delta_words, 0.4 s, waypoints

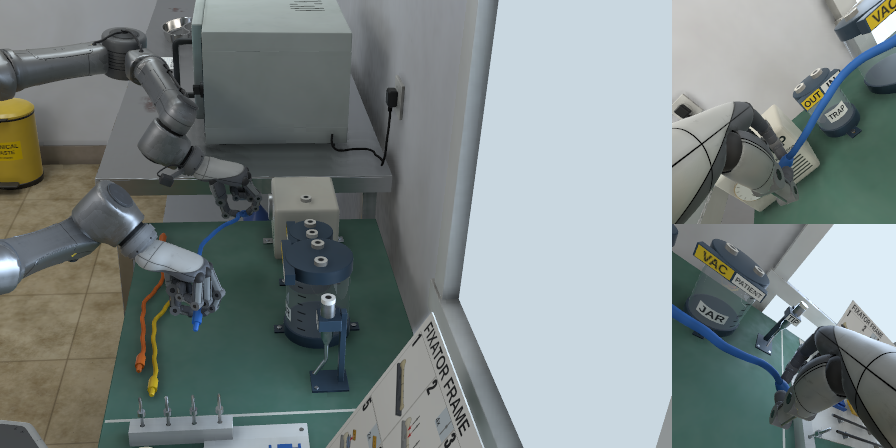R -203 791 1125, 16 98 -11, 97 -18 -14, 2, tips 18 39 122, 19 65 123, 7 49 67, -11 47 59. L -166 813 1534, 31 95 8, -95 31 -3, 2, tips 18 -39 122, 19 -65 123, 7 -49 67, -11 -47 60. Base. Camera 919, 2 48 88, 100 -4 0

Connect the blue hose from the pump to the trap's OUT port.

R right 15 up 37 away 42 tipaway 14 cw 3 tipright 5 close 2t502512495i502489495m500500500r500500500 L right 13 up 41 away 17 tipnear 16 ccw 5 tipright 6 close 2t501488495i502511495m500500500r500500500 B500500500
